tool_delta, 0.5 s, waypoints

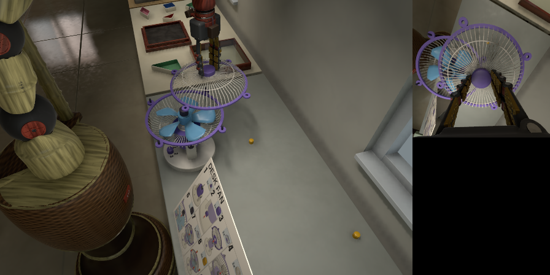R -21 569 846, 1 100 0, 74 0 68, 51. Base. Camera 1684, -3 75 66, 100 5 0

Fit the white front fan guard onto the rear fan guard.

R493413497501500498487 B500500500
